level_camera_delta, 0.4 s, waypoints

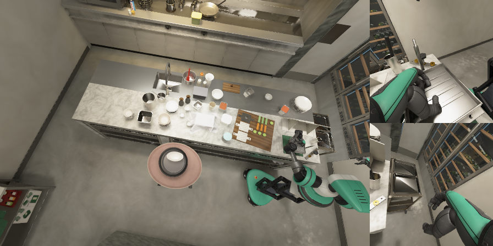R 1903 1571 223, 0 100 -1, 76 1 65, 43, tips 15 18 124, 24 76 125, 6 76 125, -10 41 66, -21 39 60. L 1509 1823 442, -9 88 -47, -96 4 27, 18, tips 22 -23 108, 17 -67 108, 6 -45 62, -10 -43 56, -22 -41 51. Base. Camera 1925, 5 93 37, 100 -5 0

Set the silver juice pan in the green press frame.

R500500499500500500501t500500500i500500500m500500500r500500500l500500500 L500503499500500500486t499488495i502510496m500500500r500500500l501501501 B500500500
